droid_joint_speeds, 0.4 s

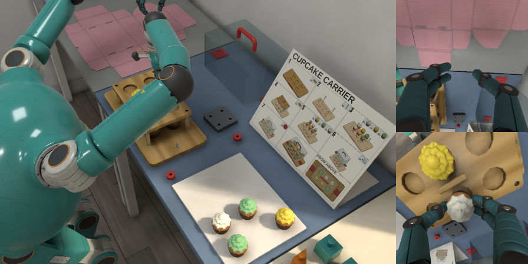R joints 141 38 -89 88 117 -85 14, 466 46 146, -1 1 -100, 46 89 1, 41, tips 0 -33 145, 12 25 146, -12 25 146. L joints 132 67 -92 46 -74 104 7, 624 399 203, -1 0 -100, 100 0 -1, 39, tips 0 28 145, 12 -28 147, -12 -28 147. Torso joints 380. Base. Camera 27 -941 1044, 35 59 -73, 86 -52 -1

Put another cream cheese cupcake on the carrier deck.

[-0.04, -0.04, -0.01, 0.00, -0.04, 0.04, 0.02, 0.79, 0.000, 0.000, 0.000, 0.000, 0.000, 0.000, 0.000, 0.000, 0.000, 0.00, 0.00, 0.00, 0.00, 0.00, 0.00, 0.00, 0.69, 0.000, 0.000, 0.000, 0.000, 0.000, 0.000, 0.000, 0.000, 0.000, 0.000, 0.000, 0.000, 0.000]
